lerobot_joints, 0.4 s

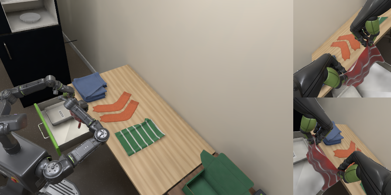R joints 88 19 -74 100 54 -95 77, 521 -4 1002, 0 6 -100, 100 -4 0, 0, tips 15 37 124, 21 51 126, 6 53 126, -12 47 122, -28 49 109. L joints 86 39 -70 86 86 -69 4, 573 131 1002, -4 -5 -100, -74 67 0, 0, tips 16 -32 124, 21 -46 124, 3 -45 124, -13 -47 121, -28 -49 109. Torso joints 369. Base. Camera -212 -708 2217, 67 20 -72, 42 -90 14
{"right_j1.pos": 88.0, "right_j2.pos": 18.9, "right_j3.pos": -74.5, "right_j4.pos": 99.6, "right_j5.pos": 54.4, "right_j6.pos": -94.8, "right_j7.pos": 77.4, "right_grip.pos": 0, "right_thumb_x.pos": 15.4, "right_thumb_y.pos": 36.9, "right_thumb_z.pos": 124.4, "right_index_x.pos": 21.0, "right_index_y.pos": 50.8, "right_index_z.pos": 125.8, "right_middle_x.pos": 5.6, "right_middle_y.pos": 52.9, "right_middle_z.pos": 125.8, "right_ring_x.pos": -12.3, "right_ring_y.pos": 46.8, "right_ring_z.pos": 121.6, "right_little_x.pos": -27.6, "right_little_y.pos": 49.2, "right_little_z.pos": 109.4, "left_j1.pos": 85.8, "left_j2.pos": 39.4, "left_j3.pos": -70.5, "left_j4.pos": 85.7, "left_j5.pos": 86.3, "left_j6.pos": -69.0, "left_j7.pos": 4.4, "left_grip.pos": 0, "left_thumb_x.pos": 16.1, "left_thumb_y.pos": -31.6, "left_thumb_z.pos": 123.6, "left_index_x.pos": 21.2, "left_index_y.pos": -46.3, "left_index_z.pos": 124.3, "left_middle_x.pos": 2.8, "left_middle_y.pos": -45.5, "left_middle_z.pos": 124.4, "left_ring_x.pos": -12.7, "left_ring_y.pos": -46.9, "left_ring_z.pos": 121.4, "left_little_x.pos": -28.1, "left_little_y.pos": -49.3, "left_little_z.pos": 109.4, "t1.pos": 369.4, "forward.pos": 0.0, "left.pos": 0.0, "turn_left.pos": 0.0}

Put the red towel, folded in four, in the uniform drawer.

{"right_j1.pos": 88.0, "right_j2.pos": 14.9, "right_j3.pos": -75.4, "right_j4.pos": 98.5, "right_j5.pos": 52.7, "right_j6.pos": -98.7, "right_j7.pos": 83.9, "right_grip.pos": 0, "right_thumb_x.pos": 20.3, "right_thumb_y.pos": 76.2, "right_thumb_z.pos": 103.5, "right_index_x.pos": 18.6, "right_index_y.pos": 26.8, "right_index_z.pos": 113.8, "right_middle_x.pos": 5.1, "right_middle_y.pos": 41.1, "right_middle_z.pos": 119.7, "right_ring_x.pos": -12.2, "right_ring_y.pos": 47.4, "right_ring_z.pos": 121.5, "right_little_x.pos": -27.0, "right_little_y.pos": 49.4, "right_little_z.pos": 109.3, "left_j1.pos": 84.7, "left_j2.pos": 39.3, "left_j3.pos": -69.2, "left_j4.pos": 81.8, "left_j5.pos": 90.2, "left_j6.pos": -69.7, "left_j7.pos": -4.8, "left_grip.pos": 0, "left_thumb_x.pos": 20.1, "left_thumb_y.pos": -69.0, "left_thumb_z.pos": 105.4, "left_index_x.pos": 17.9, "left_index_y.pos": -26.4, "left_index_z.pos": 113.3, "left_middle_x.pos": 5.0, "left_middle_y.pos": -36.9, "left_middle_z.pos": 119.3, "left_ring_x.pos": -12.7, "left_ring_y.pos": -47.7, "left_ring_z.pos": 121.9, "left_little_x.pos": -28.0, "left_little_y.pos": -49.2, "left_little_z.pos": 109.4, "t1.pos": 369.5, "forward.pos": 0.1, "left.pos": 0.0, "turn_left.pos": 0.0}
